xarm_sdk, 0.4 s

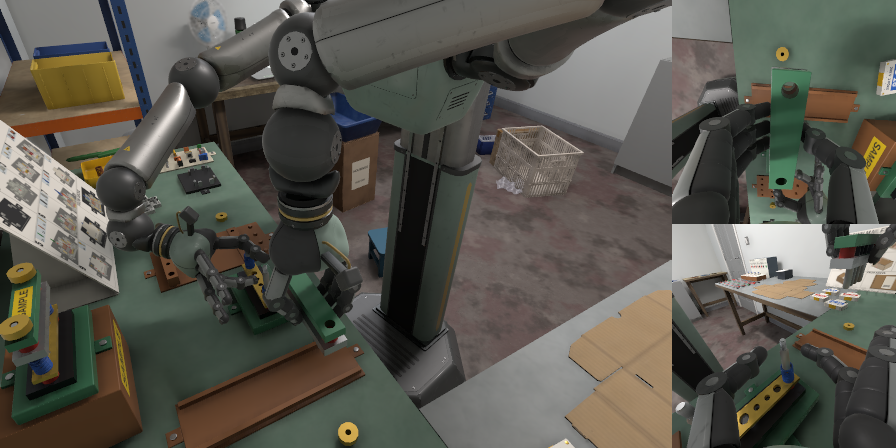R 503 70 124, -58 79 -20, 81 59 -3, 39, tips 0 -29 145, 23 100 132, 0 27 147, -23 103 129. L 529 269 203, 0 1 -100, 98 -21 -1, 25, tips 0 22 145, 23 -21 146, 0 -21 146, -23 -21 146. Base. Camera 750 564 600, -54 -61 -58, -75 66 0
right.set_servo_cartesian([503.1, 70.2, 124.4, -171.5, -78.3, 117.9])
right.set_gripper_position(260)
right.move_thumb(0.0, -28.9, 145.1)
right.move_index(23.0, 100.0, 131.6)
right.move_middle(0.0, 27.4, 146.8)
right.move_ring(-23.0, 102.5, 129.1)
left.set_servo_cartesian([529.2, 268.7, 202.7, -179.7, -0.4, 77.8])
left.set_gripper_position(171)
left.move_thumb(0.0, 22.1, 144.6)
left.move_index(23.0, -21.2, 145.9)
left.move_middle(0.0, -21.0, 146.0)
left.move_ring(-23.0, -20.8, 145.6)
base.move(0.0, 0.0, 0.0)

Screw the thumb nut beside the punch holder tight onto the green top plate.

right.set_servo_cartesian([498.2, 32.6, 173.2, -203.2, -60.1, 153.4])
right.set_gripper_position(268)
right.move_thumb(0.0, -29.2, 145.0)
right.move_index(23.0, 103.2, 128.4)
right.move_ring(-23.0, 102.8, 129.6)
left.set_servo_cartesian([528.8, 268.6, 205.5, -179.7, -0.5, 77.8])
left.set_gripper_position(72)
left.move_thumb(0.0, -14.8, 124.6)
left.move_index(23.0, -1.1, 138.6)
left.move_middle(0.0, 0.5, 137.4)
left.move_ring(-23.0, 0.3, 137.4)
base.move(-0.2, 0.0, 0.0)
